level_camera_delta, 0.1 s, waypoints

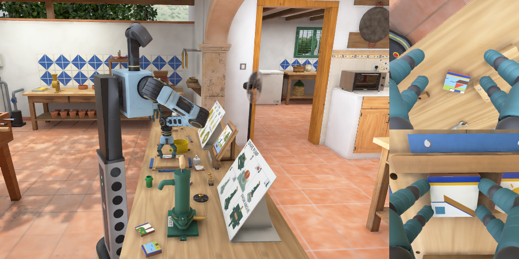R -163 674 1690, 0 100 0, 100 0 7, 52, tips 19 -34 131, 19 34 131, -19 34 131, -19 -34 131. L -313 596 2298, 0 100 -1, 52 1 86, 66, tips 19 41 131, 19 -41 131, -19 -41 131, -19 41 131. Base. Camera 706, 0 29 96, 100 -1 0

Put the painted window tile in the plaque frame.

R500503500499500500486t500511499i500483497m500482496r500516496 L500500501500500500499t500500500i500500500m500500500r500500500 B500500500
